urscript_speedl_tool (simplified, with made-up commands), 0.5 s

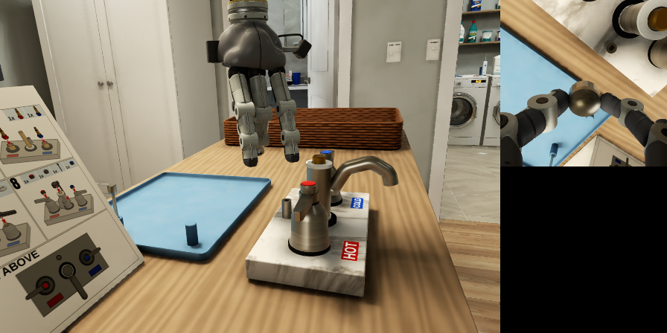R -2 115 559, -1 100 0, 27 0 -96, 30, tips 0 -27 176, 30 95 176, 0 26 178, -30 94 176. Base. Camera 1117, -1 28 96, 100 5 0

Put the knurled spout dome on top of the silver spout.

speedl(in_tool([0.137, 0.121, -0.032, -0.01, 0.02, -0.60]), a=5)
rq_move(229)
set_thumb([0.000, 0.000, 0.000])
set_index([0.000, 0.000, 0.000])
set_middle([0.000, 0.000, 0.000])
set_ring([0.000, 0.000, 0.000])
set_base([0.000, 0.000, 0.000])
